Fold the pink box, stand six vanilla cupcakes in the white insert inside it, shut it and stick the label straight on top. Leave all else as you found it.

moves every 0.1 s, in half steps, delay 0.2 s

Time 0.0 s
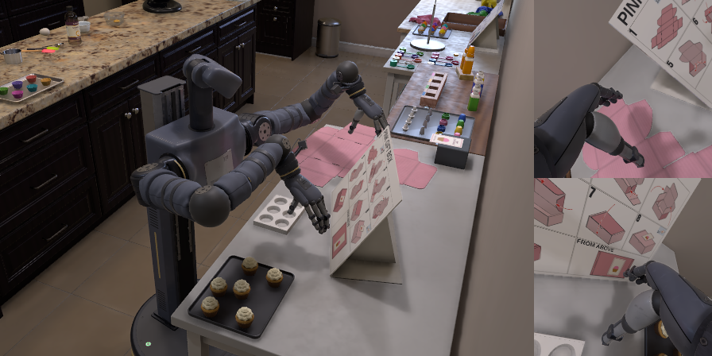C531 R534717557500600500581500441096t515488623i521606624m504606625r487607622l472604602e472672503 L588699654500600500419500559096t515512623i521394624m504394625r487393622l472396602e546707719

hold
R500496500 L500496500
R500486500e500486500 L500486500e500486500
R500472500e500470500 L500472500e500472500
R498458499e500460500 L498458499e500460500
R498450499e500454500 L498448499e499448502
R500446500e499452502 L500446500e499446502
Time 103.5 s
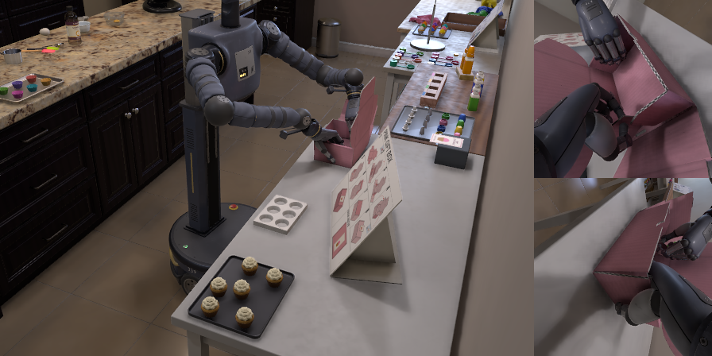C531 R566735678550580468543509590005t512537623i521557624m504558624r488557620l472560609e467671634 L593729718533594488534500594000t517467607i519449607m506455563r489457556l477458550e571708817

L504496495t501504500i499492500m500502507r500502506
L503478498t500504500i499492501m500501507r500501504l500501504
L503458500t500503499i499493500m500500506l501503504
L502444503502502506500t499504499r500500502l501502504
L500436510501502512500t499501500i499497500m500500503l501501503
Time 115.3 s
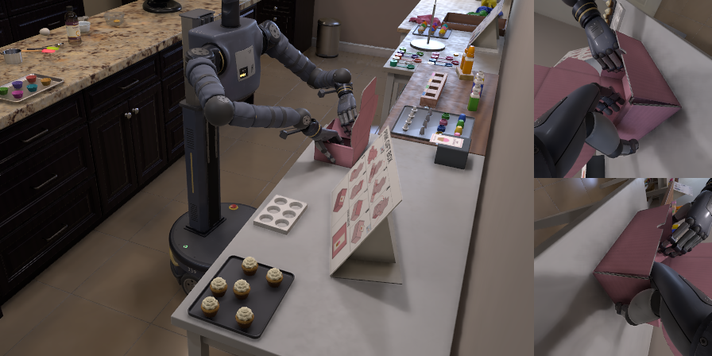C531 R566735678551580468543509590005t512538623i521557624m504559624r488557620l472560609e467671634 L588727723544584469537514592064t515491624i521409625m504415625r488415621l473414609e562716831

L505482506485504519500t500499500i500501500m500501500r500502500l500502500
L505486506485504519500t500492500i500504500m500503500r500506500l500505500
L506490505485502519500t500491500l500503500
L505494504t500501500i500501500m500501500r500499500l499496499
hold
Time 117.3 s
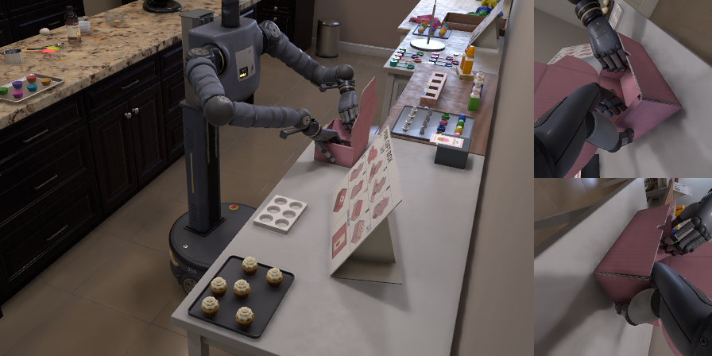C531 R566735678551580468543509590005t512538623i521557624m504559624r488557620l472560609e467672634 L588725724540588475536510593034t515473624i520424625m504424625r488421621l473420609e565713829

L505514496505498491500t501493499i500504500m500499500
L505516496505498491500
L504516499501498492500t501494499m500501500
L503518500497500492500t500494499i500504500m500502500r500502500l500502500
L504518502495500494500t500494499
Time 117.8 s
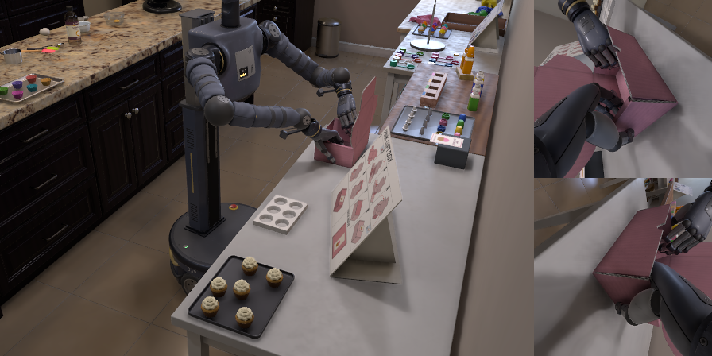C531 R566735678551580468543509590005t512538623i521557624m504559624r488557620l472560609e467672634 L589728724548585479534504594031t515472624i520427625m504425625r488429621l473427609e564714828

L504518502496500495500t501493498i500505499m500503499l500502500
L506514501498502497500t501492498i500505499m500503499r500502500l500502500
L506510501499504498500t502492498i500506499
L504510499500504500500t502492498m500502500
L507512500500504500500t502491498i500506499m500502500l500501500
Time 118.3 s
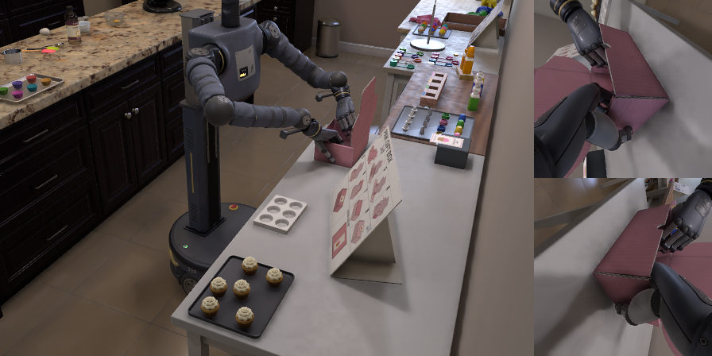C531 R566735678551580467543509590005t512538623i521557624m504559624r488557620l472560609e467672634 L589731725552582476535505593022t514467623i520430625m504429624r488431621l473429609e562716831

L507512500503506500500t502490498i500507499m500502500r500501500
L507514500503506500500t502489497i500508498m500502500l500501500
L510514500502504499500t502488496i500510498m500503499r500501500l500501500
L510516500502504499500t502487496i500511498r500501500l500502500
L510516500503504500500t502486495m500503499
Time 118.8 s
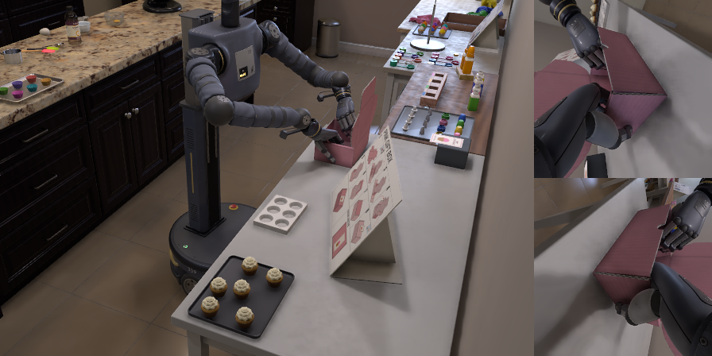C531 R566735678551580467543509590005t512538623i521558624m504559624r488557620l472560609e468672634 L590731725552581473540505592019t515465623i520431625m504431624r488433621l472431609e562714833

L513516500503504500500t502485495i500512497
hold
Lt502484494i500514496m500504499
hold
Lt502483494i501515497m500505499
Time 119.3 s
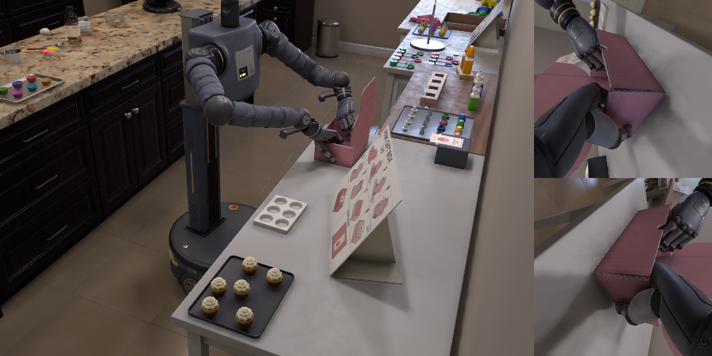C531 R566735678551580467543509590005t512538623i521558624m504559624r488557620l472560609e468672635 L590732725552580471542505590018t515464622i520430625m504431624r488434621l472432610e562714833

Lt502482493i501516496
hold
Lt502480492i500517495m500506498
hold
Lt502478491i500518495
hold
Lt502476490i499519495m501506498
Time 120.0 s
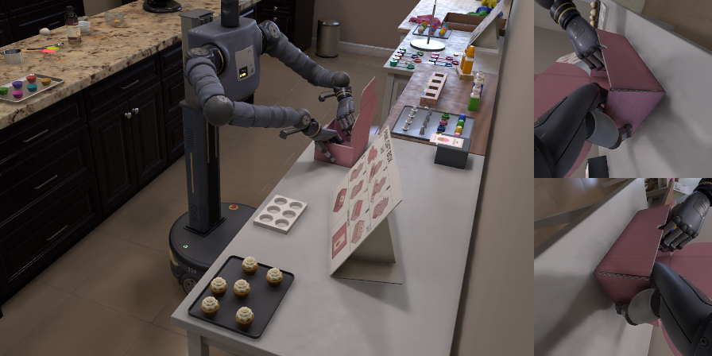C531 R566735678551580467543509590005t512538623i521558624m504559624r488557620l472560609e468672635 L590731725552580471542505590018t516464622i521431625m504432624r488434621l472432610e562714834

hold
Lt502475489i500520494m500507498
hold
hold
hold
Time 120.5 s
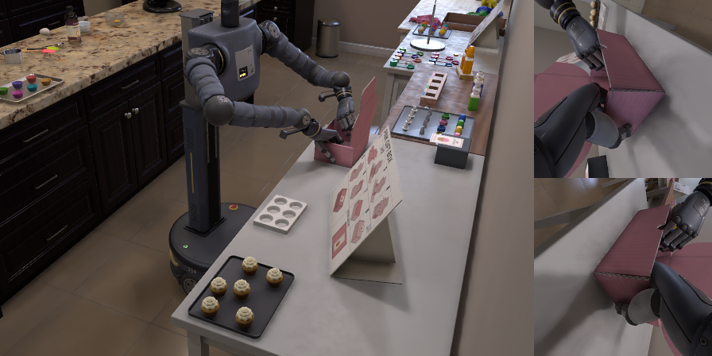C531 R566735678551580467543509590005t512538623i521558624m504559624r488557620l472560609e468672635 L590731725552580471542505590016t516463622i521431625m504432624r488434621l472432610e562714834

hold
hold
hold
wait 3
L509528498t501481492i499515496m501505498
L509538498t500485495i499512497
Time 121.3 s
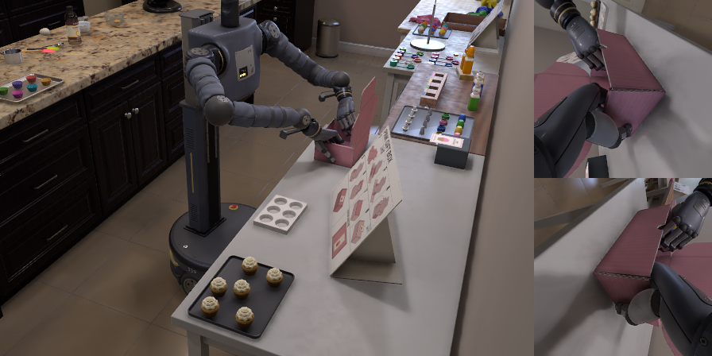C531 R566735678551580467543509590005t512538623i521558624m504559624r488557620l472560609e468672635 L590731725552580471542505591016t516463622i521431624m504433624r488434621l472432610e562714834

L509548498t502485494i500510498m500502500
R503522498 L509556498t502487495i501509498
L509548498t504488495m500502500r500502500
L508538501t504488496i500510498r500502500
Lt504488497i500509499
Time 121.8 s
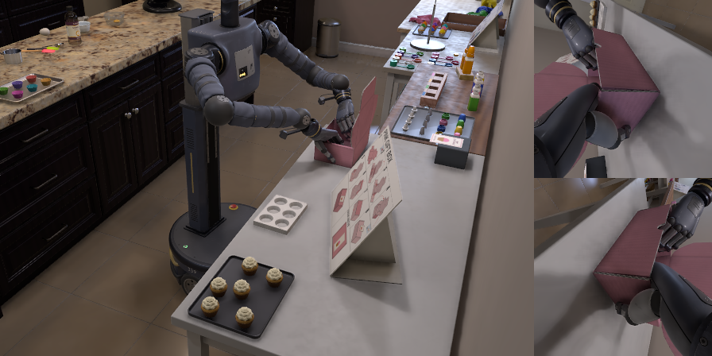C531 R566735678551580467543509590005t512538623i521558624m504559624r488558620l472560609e468672635 L590735725553580470542506590019t512464622i520430625m504431624r488433621l472432610e561715834

Lt504489497m500502500
Li501508499
L510540503
L510544503t505489497
hold
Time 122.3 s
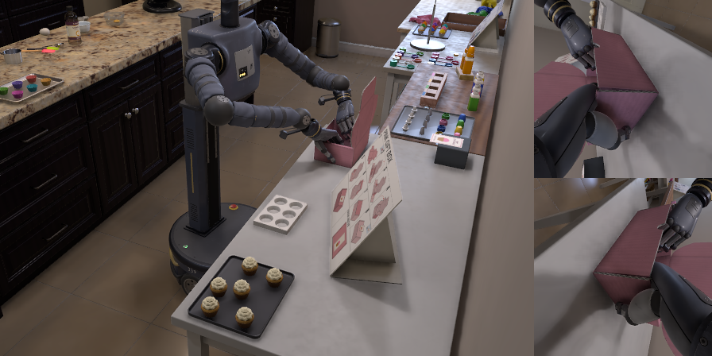C531 R566735678551580467543509590005t512538623i521558624m504559624r488558620l472560609e468672635 L590735725552580471542506590021t512465622i520429625m504431624r488433621l472432610e561715834

hold
L510532503t502495499i500504500m500501500r500501500
L510520503t500499500i500501500m500501500r500501500
L511510501t500501500i500499500m500499500r500499500l500498500
L511500501t500499500i500501500m500501500r500500499l500499500
L510490503m500501500r500501500l500501500
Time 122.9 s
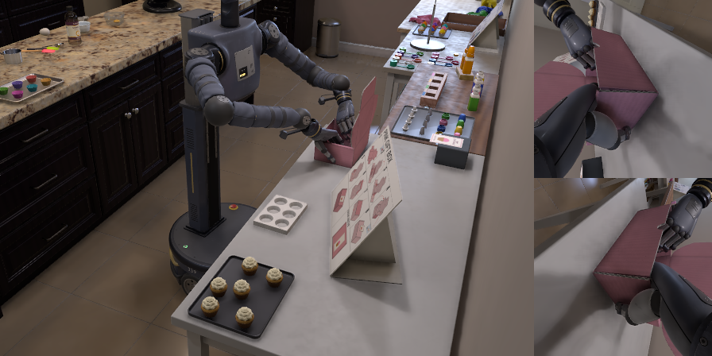C531 R566735678551580468543509590005t512538623i521558624m504559624r488558620l472560609e468672635 L590735725551581472542505590023t511466623i520428626m503430625r487433622l472432610e561715834

L508484501r500501500l500501500
L507488500i500503499
Li500503499m500502499r500501500
L504500499i500503499
Lt504495499i500506499m501502500r500502500
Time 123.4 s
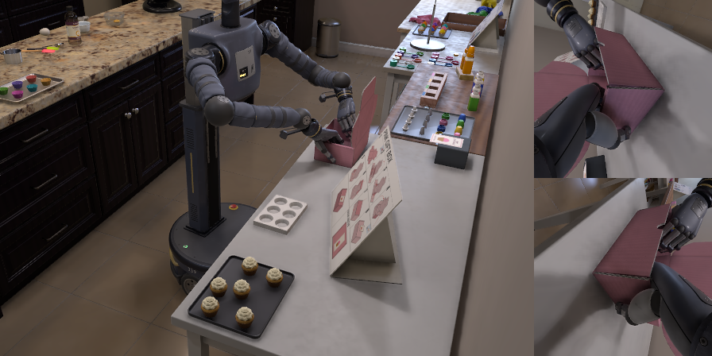C531 R566735678551580468543509590005t512538623i521558624m504559624r488558620l472560609e467672634 L591732725552581472542504591021t512465623i520428625m503430625r487433622l472432610e563714833

Lt505484495i500512498m501505499
Lt506474489i500518496m501508498
Lt504477490i500516496r500505499
Lt504474488i499518495m500508498r501506498
Lt504475487m500507497r501504499
Lt504473486i499517494m500508497r501505499l500502500
Lt504473487i500515495m500507498l500503500
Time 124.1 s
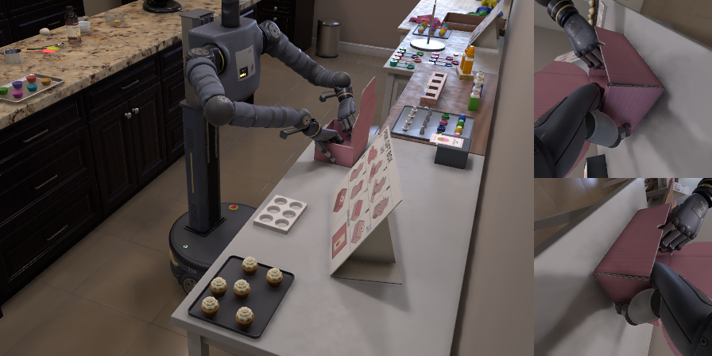C531 R567735678551580468543509590005t512538623i521557624m504559624r488558620l472560609e467672634 L591732725552581472542504591014t514461622i521432625m504433624r487435621l472432610e563713833

L499504496r500505499
Li500510497m500504499r500505499l500502500
Lm500505499r500505498l500502500
Lt504475488r500505498
hold
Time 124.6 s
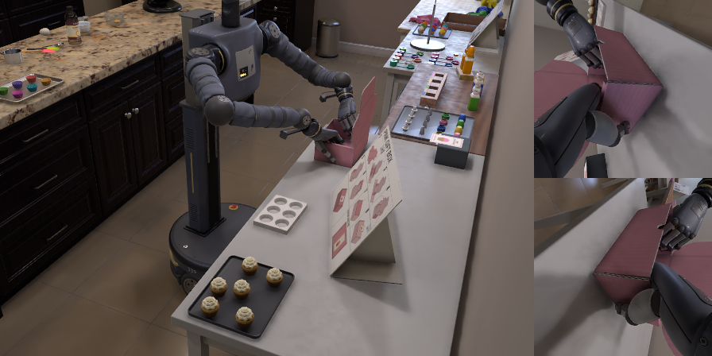C531 R567735678551580467543509590005t512538623i521557623m504559624r488558620l472560609e467672634 L591733726552581473542504591004t514458621i521439623m504438623r488438621l472436610e562713834

L498504494
hold
Lt504475487
Lm500505498
hold
Lt503475487r501505498
L500508493t502479490i500508498m500504499
L500516493t502482492i500506498m500503499r500504499
L498524494t502484493i500505499m500502499
L500530493501498502500t502486494i500504499
L500536493t503487495i500503499m501501499
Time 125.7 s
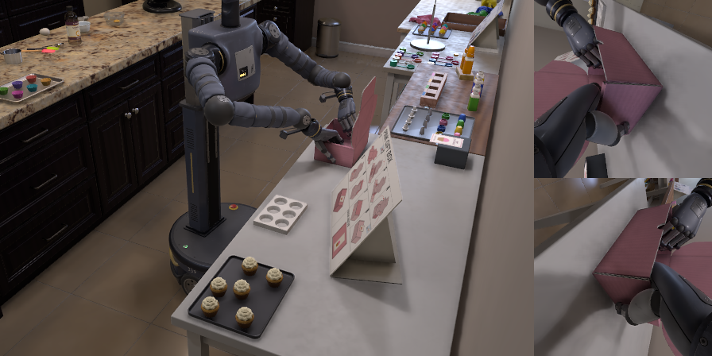C531 R566735678551580467543510590005t512538623i521557624m504559624r488558620l472560609e468672635 L591733726553580472542504591004t512458622i521439624m504438624r487438621l472436610e562714834

L500542493t506487495i500505498r501502499
L501542494m500501500
Lt507486495
Lt507486495r500501500
hold
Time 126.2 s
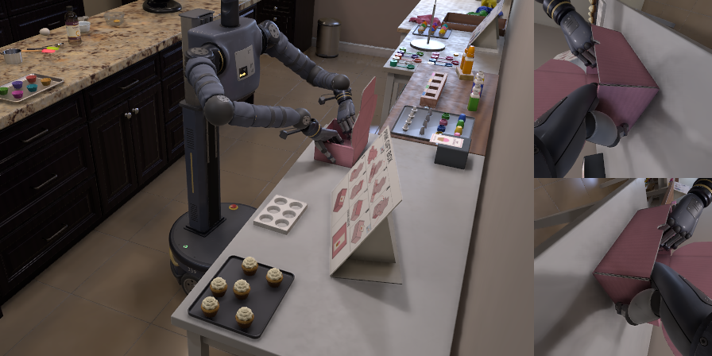C531 R566735678551580467543510590005t512538623i521557624m504559624r488558620l472560609e468672635 L591735726552581473541505591005t510460622i521440623m504439623r488439621l472437610e561715834

Lt507486495i500503499
R503520498 L502532496
R502516499500500500500 L502524496t507487495
R503510500499498498500 L503514498500500500500
R501506502500498497500 L503504498
R498492497 L498490491
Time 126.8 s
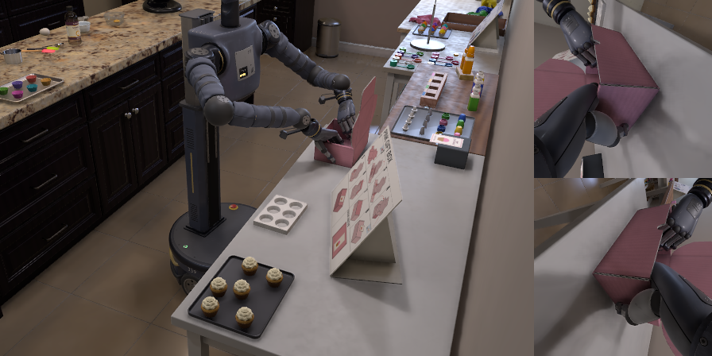C531 R566735678551580467543509590005t512538623i521558624m504559624r488558620l472560609e467672634 L591735726552581473541504591005t510460622i521440623m504439624r488439621l472437610e562714834

R492476486i499495498 L491472482t506486495i499504499
R485466471t503517494i499493498m500498499l500499500 L482464466t504487495
R473474455 L469472450
R466486443499500498500l500499500 L461484436i500505499m500502500l500501500
R464492434 L459490430
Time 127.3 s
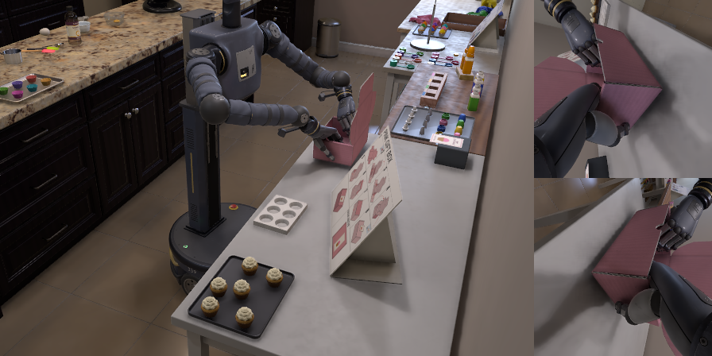C531 R563730672552579468543509590005t513538623i521558624m504559624r488558620l472560609e461668632 L588729720552581473540504591006t512460622i520440624m504438624r488438621l472437610e564715827

R464496430 L458496426t503486495
R461502429 L458502426
R462510434e450502498 L458508429i500505498
R465514438e459502499 L460512435t502486495i500506498m500502499l501501500e483518435
R474516450e470506500 L467516447m500503499l501502499
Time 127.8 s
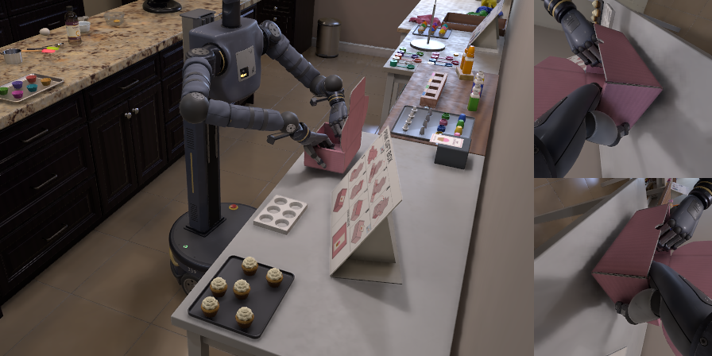C531 R554730656552579467543509590005t513538623i521558624m504559624r488558621l472559609e448668631 L579728703552581473540504591005t512460622i521440624m504439624r488438621l472437610e564718812

R483518468e483508501 L479518466
R492518483m500499500 L487518480
R494522492 L492522486t502485494l499500500
R496516495 L494516492
R499510498
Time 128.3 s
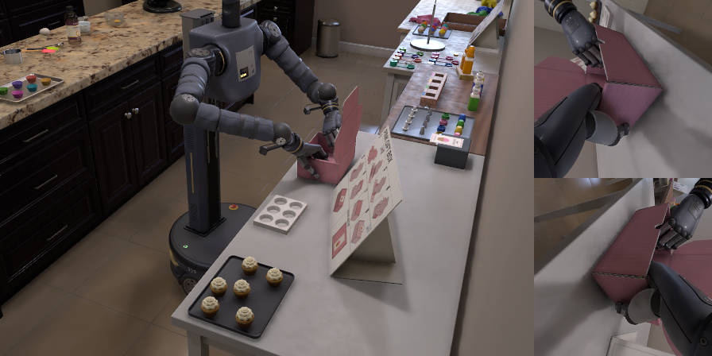C531 R549734646552579467543509590005t513538623i521558624m504559624r488558621l472559609e441669631 L574733693552581473540504591005t512460623i521440624m504439624r488438621l473438609e560721801

L495504496l501501500
hold
Lt502485494
hold
R500506500502498499500t501508498i500496499 L498502497t501492497i500503499m500501499
R499504498508496497500t501500500i500499500m500499500r500499500 L498500497503502498500t501500500i500500501m500501500r501500500l499500500
R498502497512496496500t500499500i500502500m500502500r500502500l500502500 L498498497505502496500t500501500i500498500m500498500r500498500l500498500
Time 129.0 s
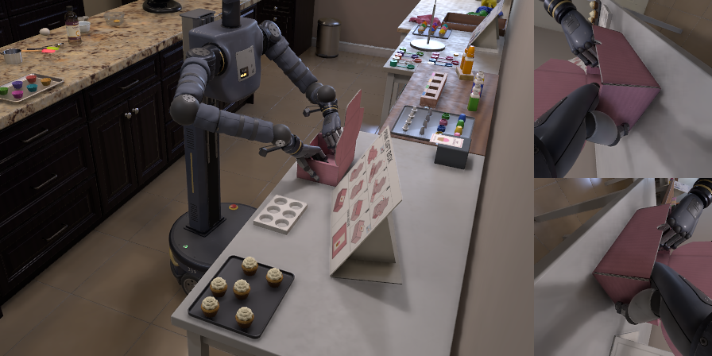C531 R549735645552579467543509590005t513538623i521558624m504559624r488558621l472559609e441670631 L573734693552581473540505592005t511460623i521441624m504439624r488438621l472438609e559722801

R499500496512496496500t500498499i500503500m500504500r500504500l500503500 L499494498506500498500t500502500i500497500m500497500r500497500l500496500
R498484497506496498500t500502499i500501500m500502500r500501500l500501500 L500478497509500498500t500500499i500499500m500499500r499499500l500498500
R498458501496498505500t500501499i500502500m500501500r500501500l500501500 L500452497513500497500t500501500i500499500m500498500r500498500l500498500
R500434503497502512500t501491500i500508500m500508500r500508500l500509500 L500432500515496506500t501511501i500492501m500492501r500493500l500492500
R500422503506506521500t502488501i500508501m500507501r500509501e518458497 L498420501513492520500t502515502i500492501m500493501
